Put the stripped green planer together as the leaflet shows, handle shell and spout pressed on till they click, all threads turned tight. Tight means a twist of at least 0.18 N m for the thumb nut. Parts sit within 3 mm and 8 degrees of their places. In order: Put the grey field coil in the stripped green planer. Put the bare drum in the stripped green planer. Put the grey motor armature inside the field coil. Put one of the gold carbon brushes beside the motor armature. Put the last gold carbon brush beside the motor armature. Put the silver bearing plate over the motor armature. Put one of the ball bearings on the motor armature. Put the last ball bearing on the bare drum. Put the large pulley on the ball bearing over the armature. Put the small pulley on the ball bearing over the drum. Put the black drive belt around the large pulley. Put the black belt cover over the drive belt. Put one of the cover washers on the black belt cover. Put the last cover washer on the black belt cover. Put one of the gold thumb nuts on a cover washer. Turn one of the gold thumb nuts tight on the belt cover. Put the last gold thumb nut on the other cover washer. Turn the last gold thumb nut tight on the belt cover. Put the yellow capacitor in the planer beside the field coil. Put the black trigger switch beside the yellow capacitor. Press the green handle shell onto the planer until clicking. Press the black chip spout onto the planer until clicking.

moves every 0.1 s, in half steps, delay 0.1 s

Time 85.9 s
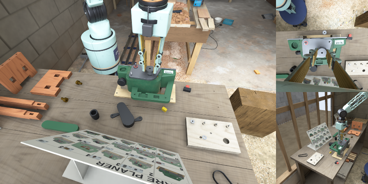C551 R512598366500600500595500467038e460449451

R500516500
hold
hold
hold
R500500500500500500511
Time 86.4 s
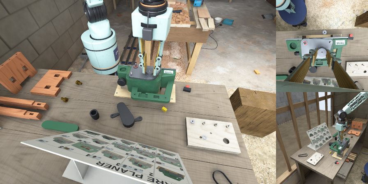C551 R512600366500600500595500467038e461449450

hold
hold
hold
hold
hold
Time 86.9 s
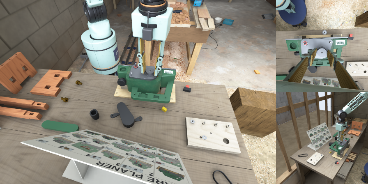C551 R512600366500600500595500467050e461449450

R500492500
R500478500
R502460506498498499493
R507446515498496499500
R516450539496492499500
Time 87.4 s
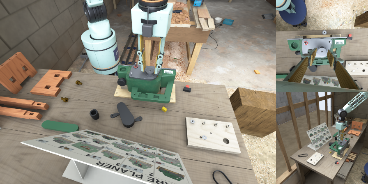C551 R512594367500600499595499468046e459447454

R527472567492488500500
R533510582488482502500
R530544579486480502500
R524572559488478502500
